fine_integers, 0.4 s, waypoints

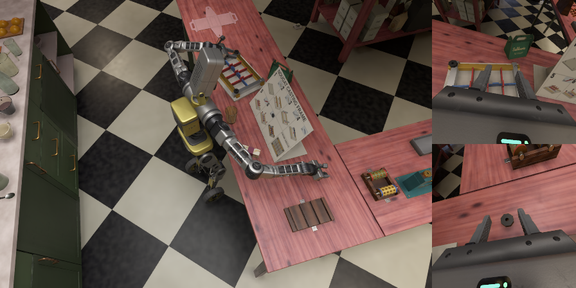R 502 -674 1014, 76 -21 -61, -26 -96 0, 58. L 435 267 1213, 83 -17 -54, -21 -98 0, 52. Base. Camera -344 -958 2547, 22 44 -87, 87 -49 -3
50225,-67368,101444,26984,-3639,13183,5776,43512,26662,121298,26569,-2786,14621,5177,0,0,0

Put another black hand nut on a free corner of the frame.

52120,-67871,95762,26939,-3752,13163,5776,43510,26654,121299,26568,-2789,14621,5177,-8,-2,-1
